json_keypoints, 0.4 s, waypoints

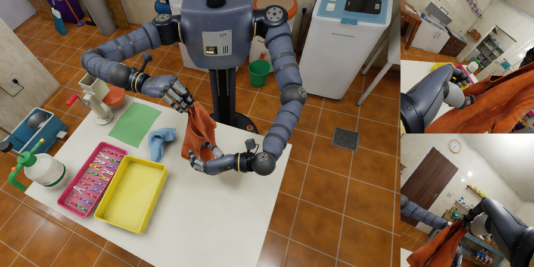R 543 -56 1356, 27 70 -67, 23 63 74, 0, tips 15 43 123, 22 48 125, 7 51 126, -13 47 121, -27 49 110. L 602 -51 1179, -68 -71 -17, -72 69 0, 33, tips 15 -23 124, 21 -71 126, 4 -71 125, -12 -71 122, -28 -73 109. Base. Camera 973 74 1879, -52 -15 -84, -8 99 -12
{"right": {"points": [510.6, -139.6, 1436.3, 540.3, -62.5, 1348.7, 544.9, -50.0, 1363.6], "thumb": [14.6, 42.8, 123.4], "index": [21.6, 48.0, 124.8], "middle": [6.6, 51.4, 126.5], "ring": [-12.7, 46.8, 121.2], "little": [-27.1, 49.0, 109.6]}, "left": {"points": [683.6, 34.6, 1199.5, 582.7, -32.4, 1178.8, 621.1, -69.2, 1178.8], "thumb": [14.7, -22.6, 124.5], "index": [20.8, -70.8, 125.8], "middle": [4.1, -70.8, 125.2], "ring": [-12.5, -71.3, 121.5], "little": [-27.7, -73.3, 109.0]}, "base": [0.0, 0.0, 0.000]}

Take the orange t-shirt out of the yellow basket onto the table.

{"right": {"points": [510.5, -139.7, 1436.4, 540.2, -62.5, 1348.9, 544.8, -50.0, 1363.8], "thumb": [19.8, 74.2, 105.9], "index": [18.9, 30.1, 115.4], "middle": [5.1, 39.2, 120.2], "ring": [-12.6, 47.4, 121.6], "little": [-27.1, 49.3, 109.6]}, "left": {"points": [683.6, 34.6, 1199.6, 589.2, -38.6, 1178.8, 614.6, -62.9, 1178.8], "thumb": [14.8, -31.9, 124.5], "index": [20.8, -59.0, 125.3], "middle": [4.1, -62.1, 125.2], "ring": [-12.5, -62.6, 121.6], "little": [-27.8, -64.2, 109.0]}}
